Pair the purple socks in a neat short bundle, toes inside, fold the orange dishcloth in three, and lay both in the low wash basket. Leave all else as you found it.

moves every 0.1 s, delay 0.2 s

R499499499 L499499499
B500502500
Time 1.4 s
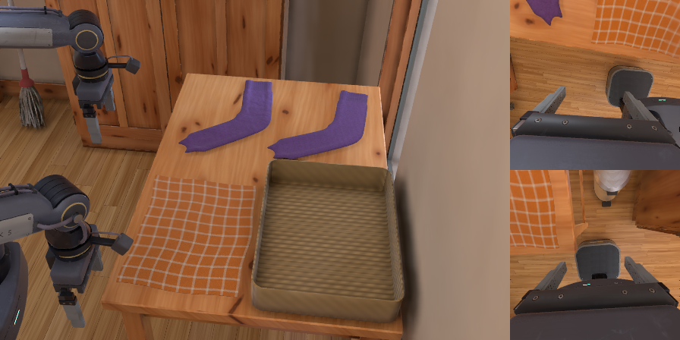C541 R432704401500600500495500400110e383617347 L420689506500600500495500400110e348615480

B500506499
B500512497
B500518495
B500525494
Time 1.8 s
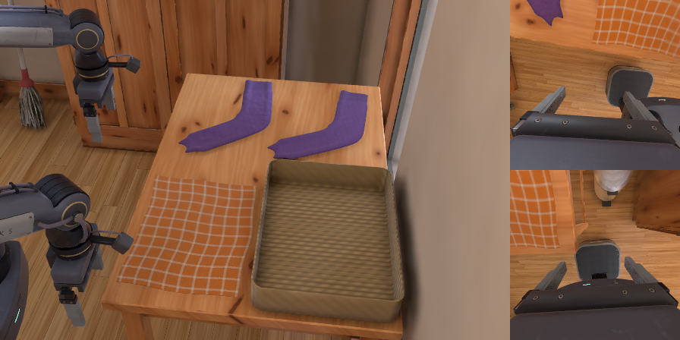C541 R432704403500600500495500400110e382617349 L421689508500600500495500400110e348615482

B500531492
B500536491
B500541489
B500546488
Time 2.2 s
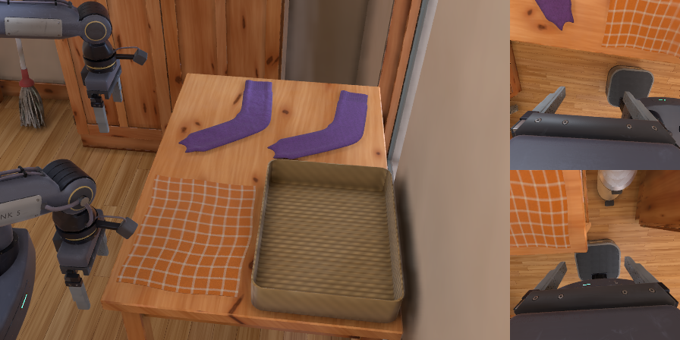C541 R433704413500600500492500400110e382617361 L424689519500600500492500400110e351615495

B500550488
B500556487
B500560485
B501563484
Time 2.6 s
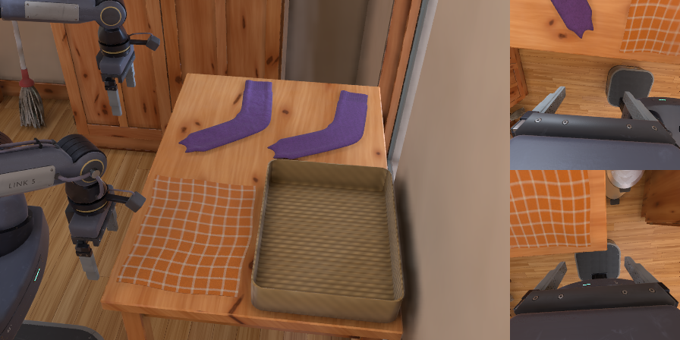C541 R434704431500600500489500401110e381617381 L429689537500600500489500401110e355615515

B501566484
R499500499 L499499499 B500570483
B500573481
B501573481
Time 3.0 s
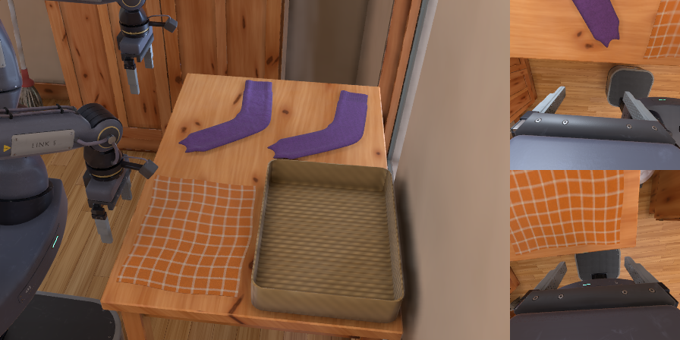C541 R437704454500600500484500401110e382617406 L437689560500600500484500401110e362615542

B501573482
B500576481
B500577481
B501576481
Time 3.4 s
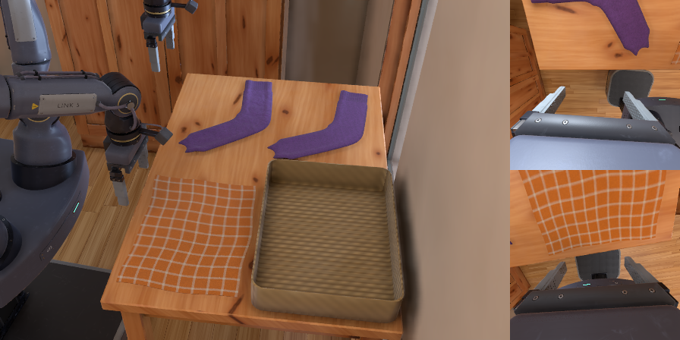C541 R442704480500600500479500402110e384617435 L448689586500600500478500402110e372615572

B501574482
B501572482
B500572482
B500570482
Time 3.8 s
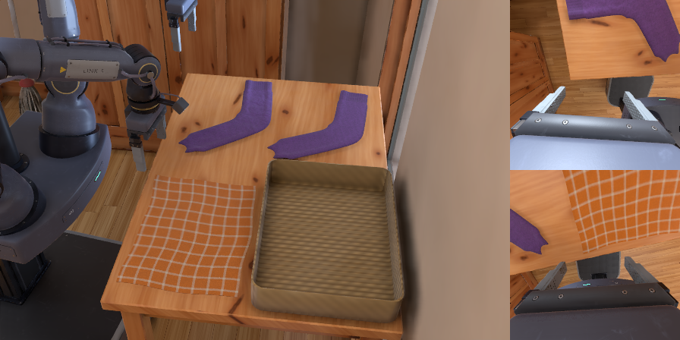C541 R448704506500600500473500404110e388617464 L460689611500600500473500404110e383615602

B501566483
B501563484
B500559486
B500555487
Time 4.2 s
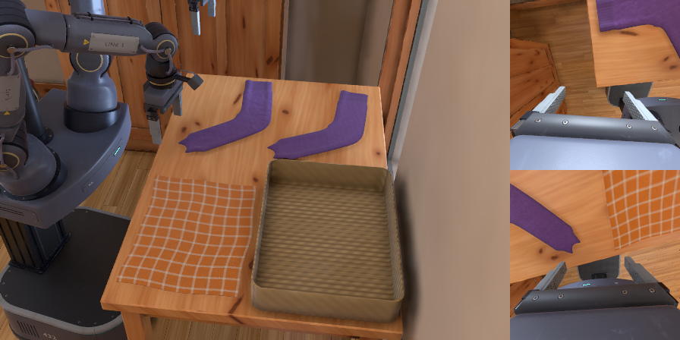C541 R455704529500600500468500405110e393617490 L472689633500600500468500405110e395615627

B500551487
B500546488
B500540490
B500535491
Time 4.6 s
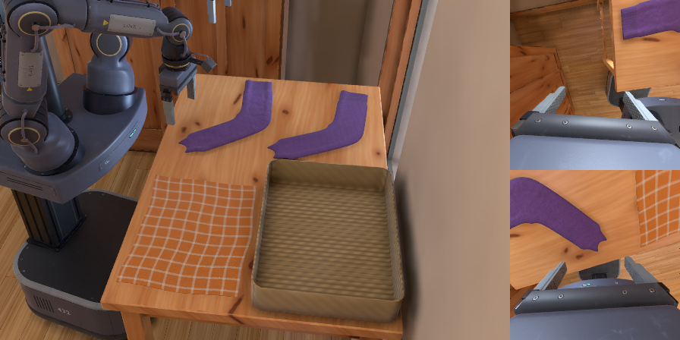C541 R461704546500600500465500406110e397617510 L481689650500600500465500406110e404615647

B500530493
B500523494
B500517496
B500511497
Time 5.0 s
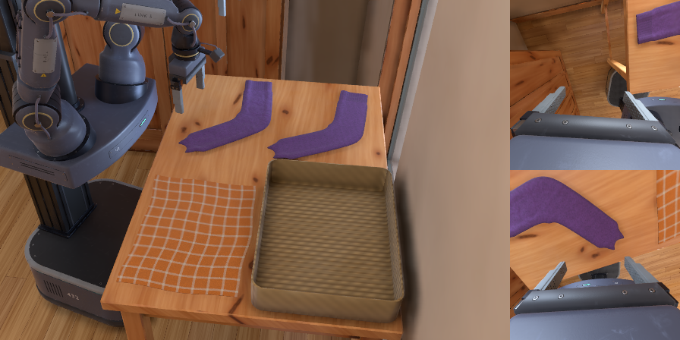C541 R465704557500600500463500407110e400617521 L488689660500600500463500407110e411615658

hold
hold
hold
R503500498500502500500 L505501495500500499500
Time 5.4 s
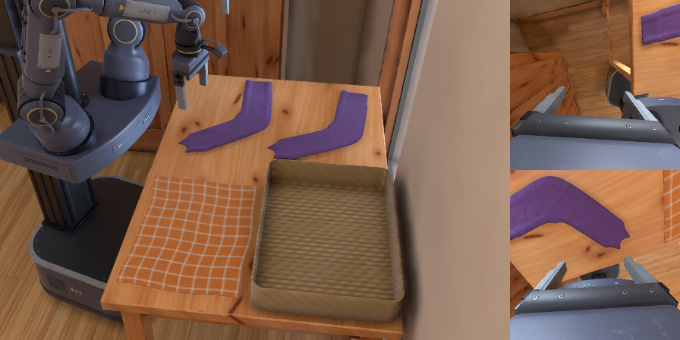C541 R465704558500600500462500407110e401617524 L489689661500600500462500407110e412615661

R509501497499504500491 L513503491499499498491
R517502494499506499500 L525506482499499497500
R523502491498509499484 L534509475499498496484
R527503489498511499500 L540511471499498496500
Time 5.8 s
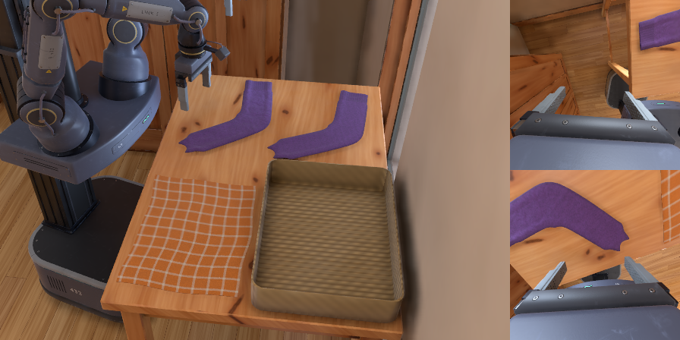C541 R469704557500600499457499410110e404618525 L495690657502600499463500407110e417615661

R529504489498511499487 L542511469498498495485
R530504489498511498500 L543511468498498495500
R529503490498511498493 L542510469498498495493
R529503489498511498500 L542510469498498495500
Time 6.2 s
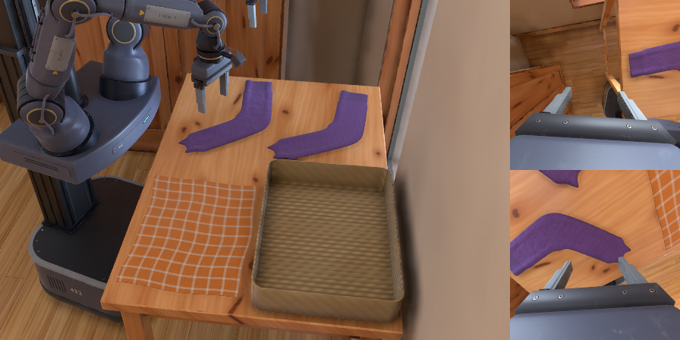C541 R482706553501600496443497418087e413622527 L513695645508600497466500406087e433618660

R528503489498511498493 L542510469498498495493
R529503489498512498500 L543511468498498494500
R529503489499512498493 L543511468498498494493
R529503489499511498500 L542510469498498495500
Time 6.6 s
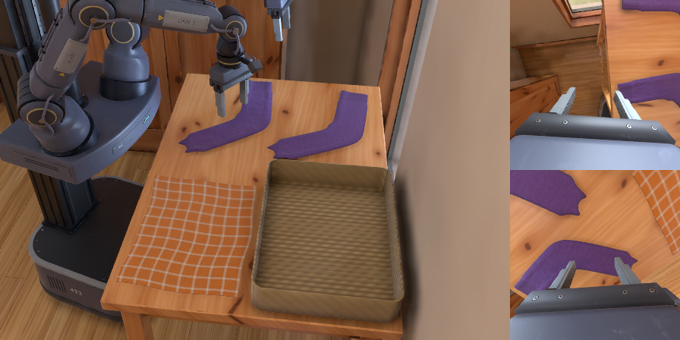C541 R495708548502600493430497428074e421627531 L532700631515599495469500405073e449623655

R530503489498511497493 L543511468498499495493
R529504489498511497500 L542511470498499495500
R529503489498511498493 L543510469498498494493
R529504489498511498500 L542510469498498494500
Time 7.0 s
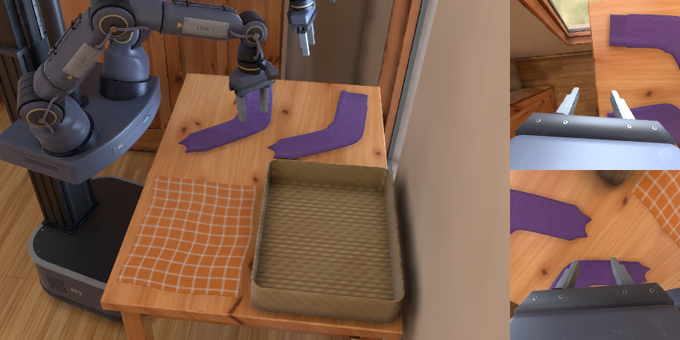C541 R508709544504599490419497441060e430634534 L550706618521597492471499404059e465632647

R528505490499511497494 L541512470498498495495
R525509490499510497500 L538515473498498496500
R522515491499509498497 L533519475499498496497
R519521493499507498500 L527523480499499496500
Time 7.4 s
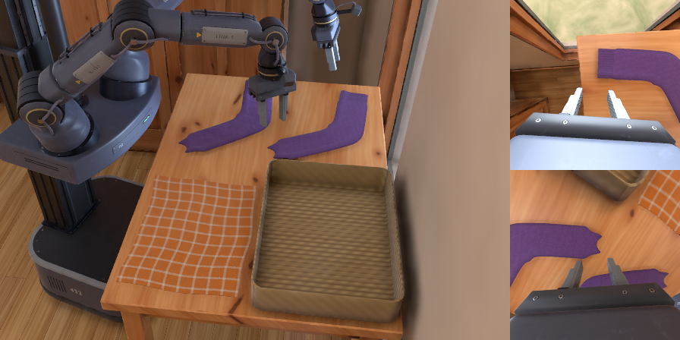C541 R520712540505599488411499455047e440644537 L568711606528596490474498404047e478644637

R515523495499505498500 L522524484499499496500
R509519496499504499500 L515518489
R505513497500503499500 L509512492
R502505498 L503504496499500499500
